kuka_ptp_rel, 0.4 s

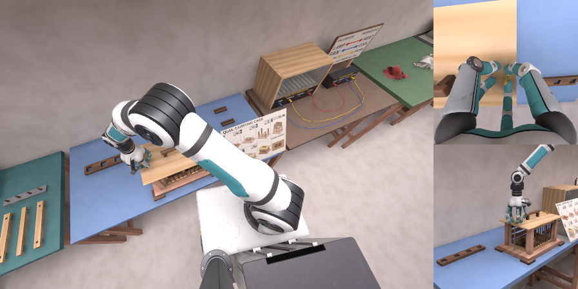R joints -54 48 89 0 43 9, 412 479 226, 0 0 -100, 72 70 0, 40, tips 0 -28 146, 13 -11 146, 22 30 146, -7 18 148, -27 -9 146. Torso joints 894. Base. Camera 6 175 1004, 49 -10 -87, -19 -98 0

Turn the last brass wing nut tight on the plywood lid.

PTP_REL {A1 -0.48, A2 -0.06, A3 0.13, A4 -0.32, A5 -0.11, A6 45.00}
GRIP(34.9)
SET_index({index_x 1.2, index_y 2.5, index_z 1.3})
SET_ring({ring_x 0.6, ring_y -5.3, ring_z -3.0})
